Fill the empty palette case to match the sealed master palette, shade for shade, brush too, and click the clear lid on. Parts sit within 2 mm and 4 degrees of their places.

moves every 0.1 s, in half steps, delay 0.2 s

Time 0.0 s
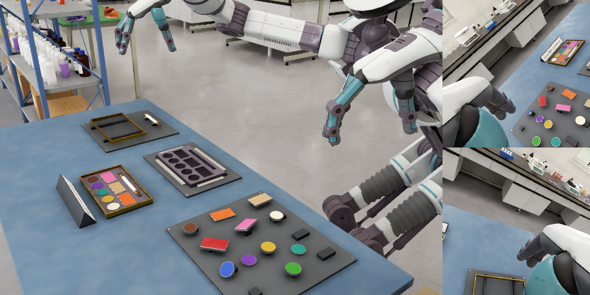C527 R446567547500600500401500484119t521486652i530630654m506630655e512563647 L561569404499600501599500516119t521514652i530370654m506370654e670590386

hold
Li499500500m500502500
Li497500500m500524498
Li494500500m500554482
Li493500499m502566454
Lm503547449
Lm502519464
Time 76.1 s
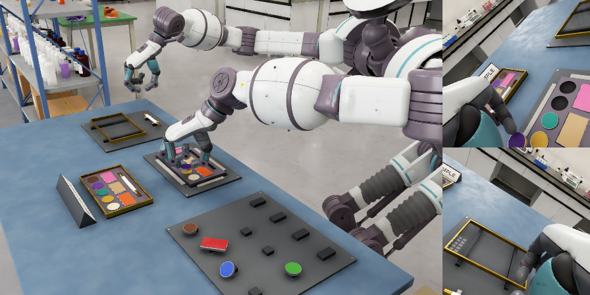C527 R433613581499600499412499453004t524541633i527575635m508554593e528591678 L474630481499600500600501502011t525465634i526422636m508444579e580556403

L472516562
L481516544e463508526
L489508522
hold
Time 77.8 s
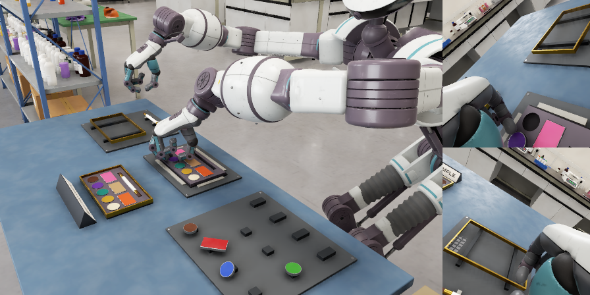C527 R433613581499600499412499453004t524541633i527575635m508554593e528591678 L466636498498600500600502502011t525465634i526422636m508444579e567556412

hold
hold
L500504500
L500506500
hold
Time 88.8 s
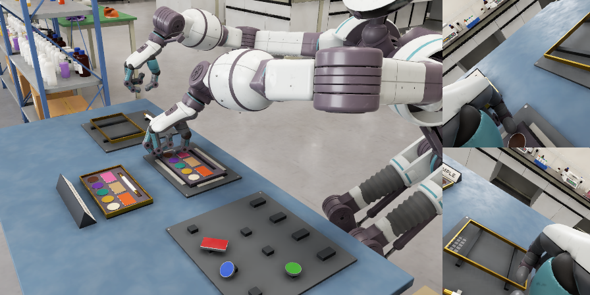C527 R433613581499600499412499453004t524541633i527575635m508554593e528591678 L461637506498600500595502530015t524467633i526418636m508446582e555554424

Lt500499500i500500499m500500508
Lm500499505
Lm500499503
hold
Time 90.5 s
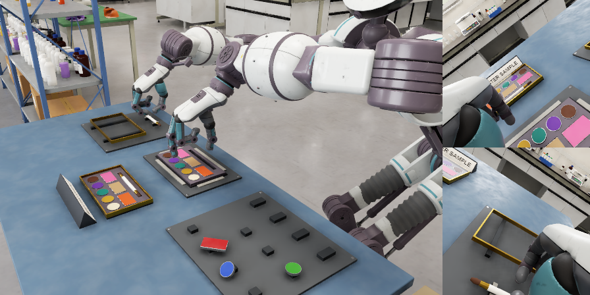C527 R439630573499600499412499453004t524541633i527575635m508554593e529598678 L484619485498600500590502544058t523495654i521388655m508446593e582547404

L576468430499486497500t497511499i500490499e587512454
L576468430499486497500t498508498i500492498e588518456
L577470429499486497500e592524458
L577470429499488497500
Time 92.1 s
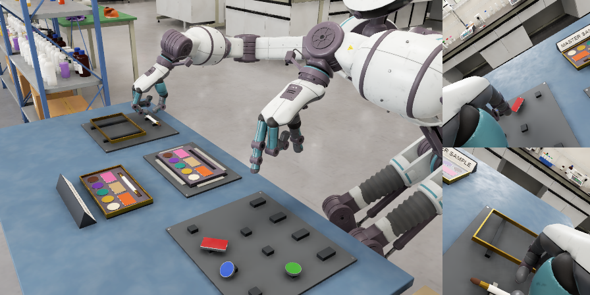C527 R439630573499600499412499453004t524541633i527575635m508554593e529598678 L530603444500600500575500566085t521514651i521371653m508446593e635563384

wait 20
R502510505
R503518508
R501526507
R501526503
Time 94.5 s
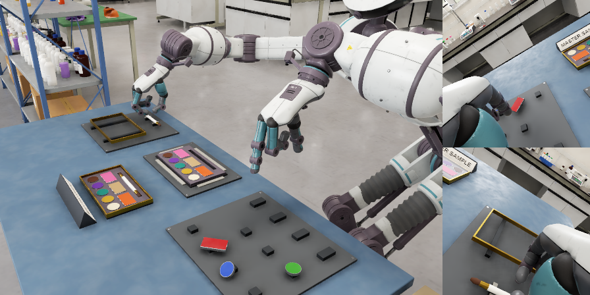C527 R439631574499600499412499453004t524541633i527575635m508554593e529599678 L530604443500600500575500567085t521514651i521371653m508446593e635563384

R500520500
R500510500
R500504500
hold
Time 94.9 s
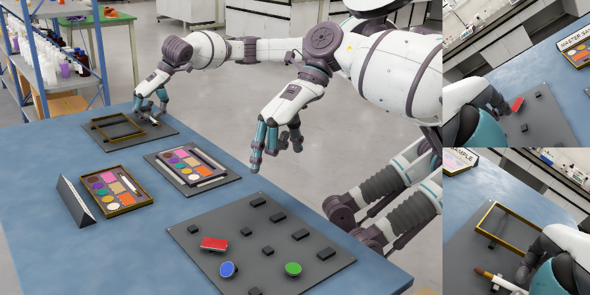C527 R439636574499600499412499453004t524541633i527575635m508554593e530601679 L530604443500600500575500567085t521514651i521371653m508446593e635563384

hold
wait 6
Rt500504500i500498500
Rt500506500i501495500
hold
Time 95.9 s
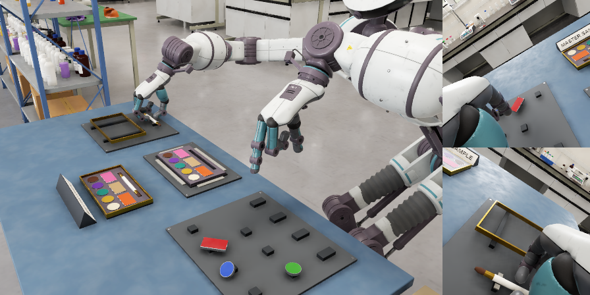C527 R439636574499600499412499453001t524543633i527574635m508554593e530601679 L530604443500600500575500567085t521514651i521371653m508446593e635563384

Rt500504500i501495500
Rt500503500i500495500
Rt500499500i499500500
Rt500501498i500498498m500500499
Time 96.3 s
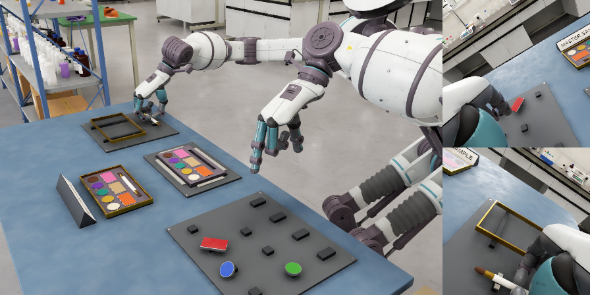C527 R439636574499600499412499453000t524547634i528570636m508554593e530601679 L530603443500600500575500567085t521514651i521371653m508446593e635563384

Rt501503497i501496497m500499496
Rt501505497i501495497
Rm500500496
Rm500500496
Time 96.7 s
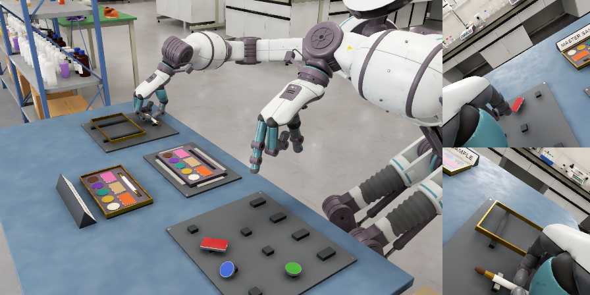C527 R439636574499600499412499453000t524546633i527570635m509554589e530601679 L530604444500600500575500567085t521514651i521371653m508446593e635563384

Rm500500496
Rm500500496
Rm500500496
hold
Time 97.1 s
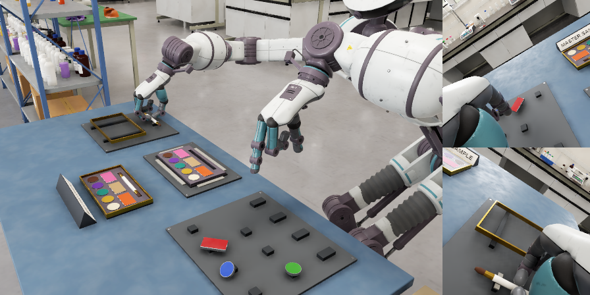C527 R439636574499600499412499453000t524546633i527570635m509554585e530601679 L530604443500600500575500567085t521514651i521371653m508446593e635563384

Rm500500496
hold
hold
R500494500m500502498
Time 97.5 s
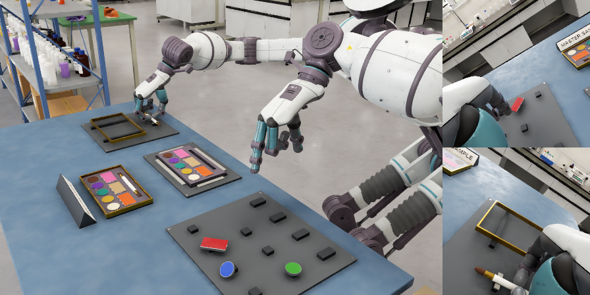C527 R439636574499600499412499453000t524546633i527570635m509554580e530601679 L530604443500600500575500567085t521514651i521371653m508446593e635563384

R500486500
R500478500
R503474495
R514474476499500502500
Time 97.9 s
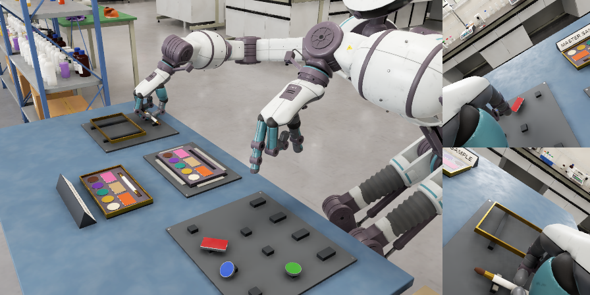C527 R439633574499600499412499453000t524546633i527570635m509556578e530600679 L530604443500600500575500567085t521514651i521371653m508446593e635563384

R530476452e487490485
R546480429499500502500e481492475
R553480415499500502500e475494465
R556486407498500504500e473502460
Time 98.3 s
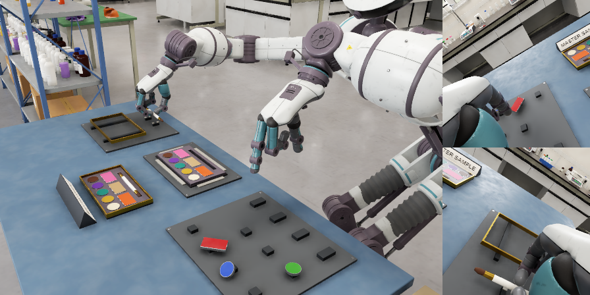C527 R446628564497600498412497453000t524546633i527570635m509556578e527598676 L530603444500600500575500567085t521514651i521371653m508446593e635563384

R557490410e471500455
R557496410499498502500
R557496410496498503500
R558500408
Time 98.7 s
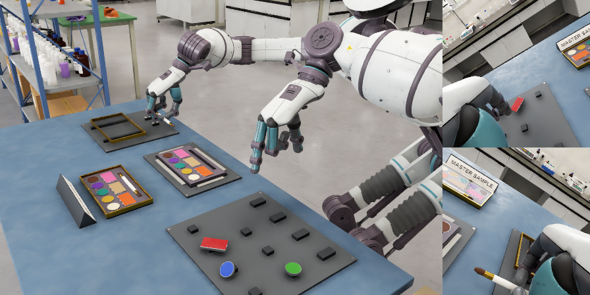C527 R456626547495600498412495453000t524546633i527570635m509556578e521599667 L530603444500600500575500567085t521514651i521371653m508446593e635563384

R557502410497500501500e471508437
R555506409499500502500e470504434
R557508410498500504500e472504431
R558512408498500504500e473510427
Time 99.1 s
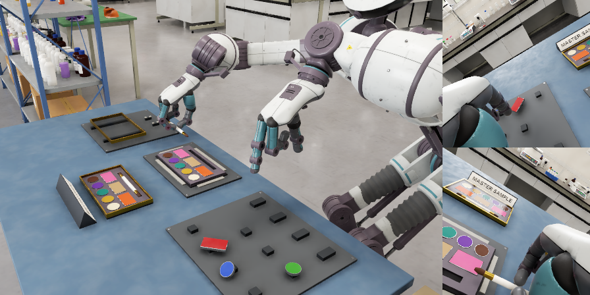C527 R469627526494600496412492453000t524546633i527570635m509556578e515601654 L530604444500600500575500567085t521514651i521371653m508446593e635563384

R556514412498500504500e477514424
R553520419498500504500e481516429
R546522429498500504500e486516438
R534520443e490514453
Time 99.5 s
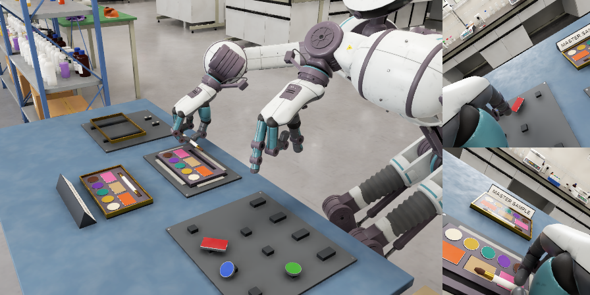C527 R479630510491599495412490453000t524546633i527570635m509556578e511603639 L530603443500600500575500567085t521514651i521371653m508446593e635563384

R526516461497500501500
R512510479
hold
hold
